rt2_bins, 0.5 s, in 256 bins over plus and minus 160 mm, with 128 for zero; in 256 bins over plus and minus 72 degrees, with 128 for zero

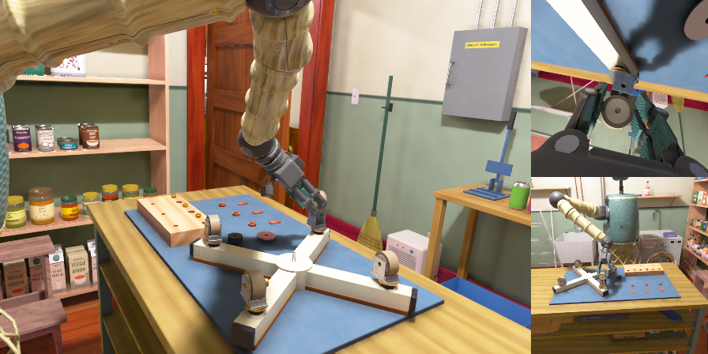R 845 -178 140, 68 -13 -72, 19 98 -1, 49. Base. Camera 205 -921 449, 54 81 -25, 84 -54 5

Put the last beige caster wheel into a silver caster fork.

0 128 128 118 128 128 128 167 128 128 128
